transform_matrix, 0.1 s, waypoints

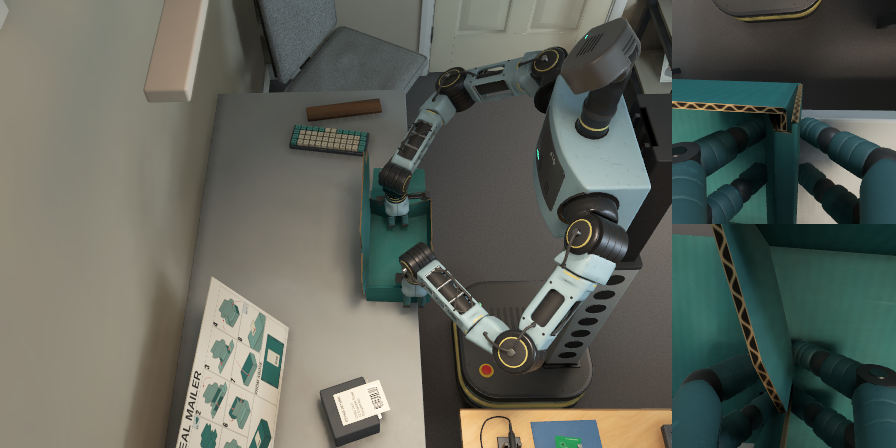R 440 -119 817, -6 -13 -99, -5 99 -13, 0, tips 19 -2 127, 19 11 130, -19 8 128, -19 -8 125. L 410 135 838, -1 -13 -99, 5 99 -13, 18, tips 18 16 130, 19 -18 129, -19 -18 129, -19 16 130. Base. Camera 530 951 2409, 4 -55 -83, -100 -1 -5
right matrix: -0.997 -0.052 -0.060 0.440 -0.044 0.991 -0.130 -0.119 0.066 -0.127 -0.990 0.817; gripper: 0.000; thumb: 0.019 -0.002 0.127; index: 0.019 0.011 0.130; middle: -0.019 0.008 0.128; ring: -0.019 -0.008 0.125
left matrix: -0.999 0.051 -0.008 0.410 0.052 0.990 -0.133 0.135 0.001 -0.134 -0.991 0.838; gripper: 0.018; thumb: 0.018 0.016 0.130; index: 0.019 -0.018 0.129; middle: -0.019 -0.018 0.129; ring: -0.019 0.016 0.130
base: 0.000 0.000 0.000

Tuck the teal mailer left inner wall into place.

right matrix: -0.996 -0.054 -0.065 0.439 -0.045 0.990 -0.132 -0.118 0.071 -0.129 -0.989 0.807; thumb: 0.020 0.014 0.116; index: 0.019 -0.002 0.125; middle: -0.019 0.004 0.127; ring: -0.019 0.003 0.119
left matrix: -0.999 0.051 -0.005 0.409 0.051 0.987 -0.153 0.134 -0.003 -0.153 -0.988 0.837; gripper: 0.002; thumb: 0.018 0.001 0.123; index: 0.019 0.004 0.120; middle: -0.019 0.004 0.120; ring: -0.019 -0.010 0.117
